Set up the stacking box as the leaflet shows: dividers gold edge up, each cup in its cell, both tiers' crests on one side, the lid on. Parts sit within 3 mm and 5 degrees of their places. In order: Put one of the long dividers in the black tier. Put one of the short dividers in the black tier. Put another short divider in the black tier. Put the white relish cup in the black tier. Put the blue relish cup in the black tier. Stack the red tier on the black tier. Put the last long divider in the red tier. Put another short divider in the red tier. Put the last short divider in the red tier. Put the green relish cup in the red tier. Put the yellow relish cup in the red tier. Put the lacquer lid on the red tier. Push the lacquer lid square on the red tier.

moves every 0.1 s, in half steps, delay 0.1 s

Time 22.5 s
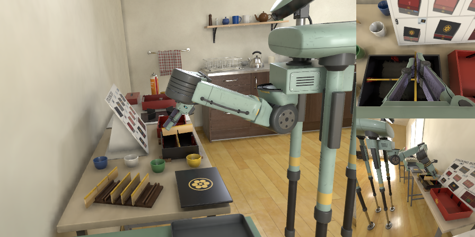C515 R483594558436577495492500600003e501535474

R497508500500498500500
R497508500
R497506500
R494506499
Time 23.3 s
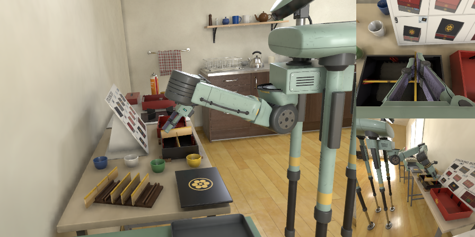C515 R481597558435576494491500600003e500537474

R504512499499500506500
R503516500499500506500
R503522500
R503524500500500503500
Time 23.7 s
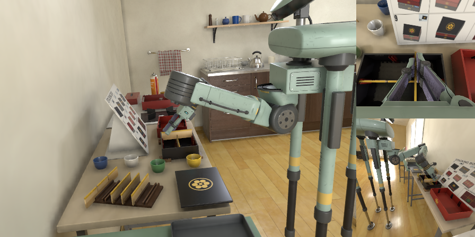C515 R482600558432573494491500600003e500537476

R502526499
R500524500
R500520500
R500514500
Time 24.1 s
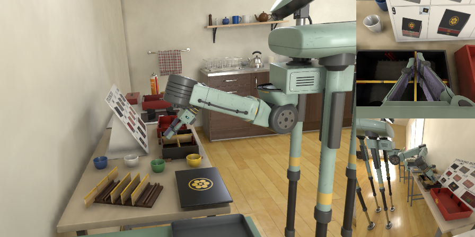C515 R482605558431573494491500600003e499539477

R500508500500500500510
hold
hold
hold
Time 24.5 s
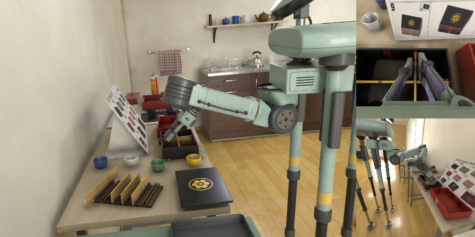C515 R482607558431573494491500600016e498541478

hold
hold
R500484500
R500466500500500500503e510478493
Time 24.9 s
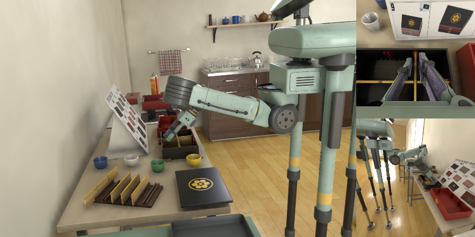C515 R482607558432573494491500600016e498541478

R499448498
R499440491500498500500
R492452457500490500500
R483468424498482501500
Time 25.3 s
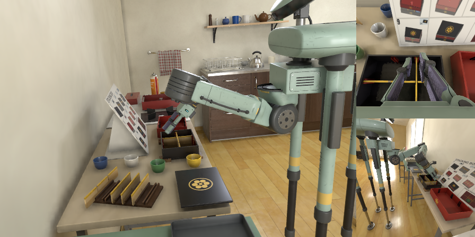C515 R482596556432573493490500599019e501536475

R477486401497472502500e530486435
R477494394497466502500e531488439
R479498393498464504500e530494442
R479500393498464504500e530496445
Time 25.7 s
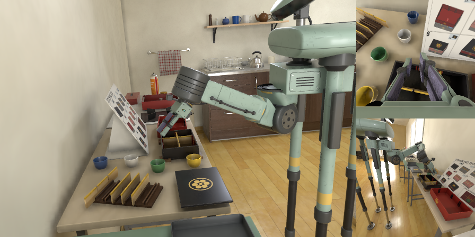C515 R477593535434571478469501595019e507533462

R478500391497462502500
R479500390497462502500
R479500390497462502500
R478500396495464503500e536498453
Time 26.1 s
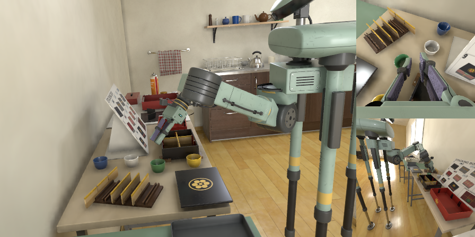C515 R473593512441570460445501584019e514533449

R478500396495464503500e536496458
R480498394497464502500e536498460
R480498392498464504500e537500462
R480500394498464504500e533502467
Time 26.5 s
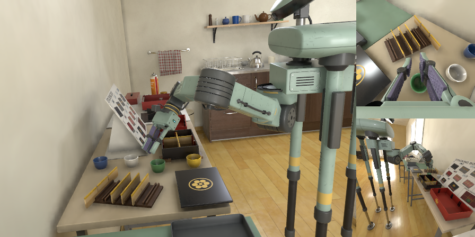C515 R468592489452568444425502566019e521533440

R478500396497464502500e529504472
R479500393497464502500e526504474
R479502393495464503500e523506477
R481504399496466505500e518508480
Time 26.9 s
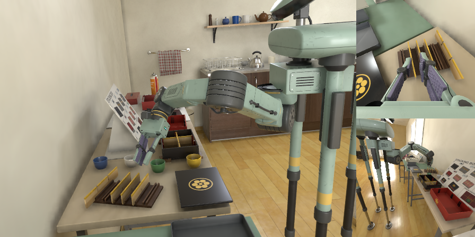C515 R464593467467566432410501544019e528534433

R482512408498472504500e515512482
R484516425498480501500
R491522452498488501500
R495524479
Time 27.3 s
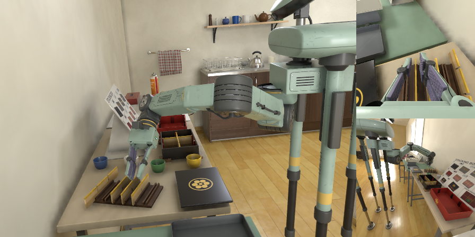C515 R460595448480564426403500526019e531536429

R498516494
R500506500
hold
hold
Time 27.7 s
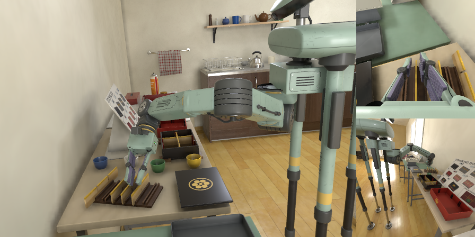C515 R460598447480564426403500525019e531538428

hold
R498510501
R498522501
R498534501
R500536500
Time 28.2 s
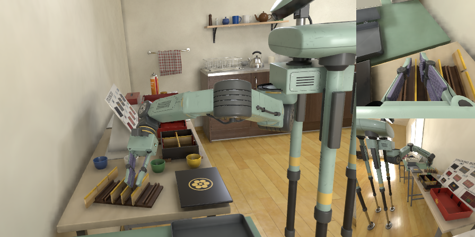C515 R460600447480564426403499525019e531539428

R500532500
R500520500
R500512500
hold
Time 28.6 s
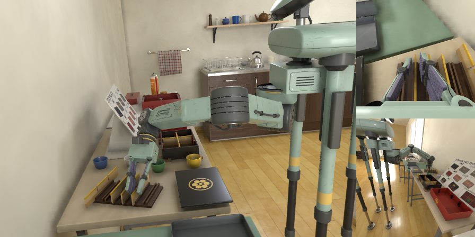C515 R459606447480564426403499525019e529543427

R500500500
R500498500500500500481
hold
R500500500
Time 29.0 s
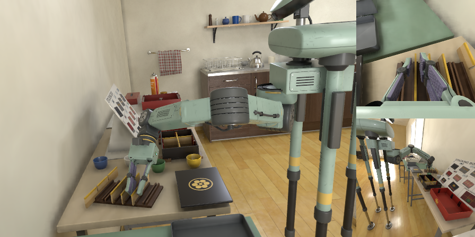C515 R459607447480564426403499525018e529543427

hold
hold
hold
hold
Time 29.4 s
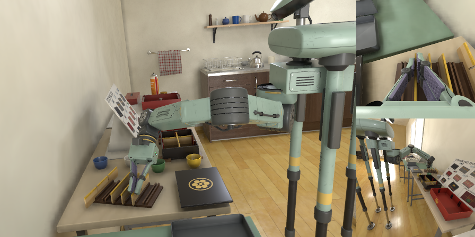C515 R459607447480564426403499525003e529543427

hold
hold
hold
R500484500
R500462500e511476502
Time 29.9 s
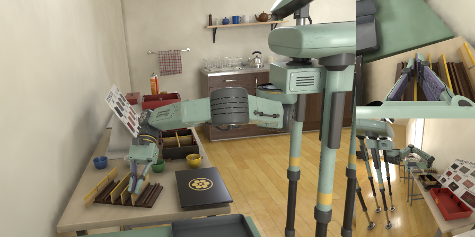C515 R459607447480564426403500525003e529543427

R502442503e515462507
R504434512500504500500
R510440542502516499500
R517458573502526499500
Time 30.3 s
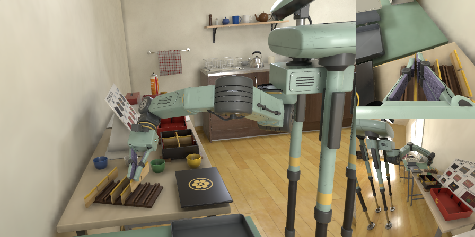C515 R460595449478564427404499528003e532537428

R523476592499534498500
R523488596500536497500e491482516
R522496594500538497500e490486517
R524498598502538499500e485492518
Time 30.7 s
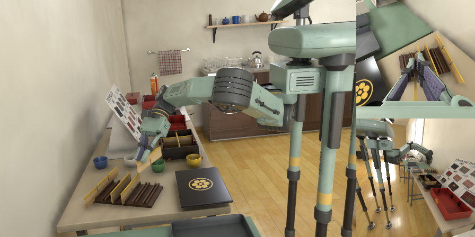C515 R465590468461565434414500551003e532532431

R524500598502538499500e481496518
R523500596503538498500e479496519
R524502598502540496500e476498522
R524502598502540496500e474498526
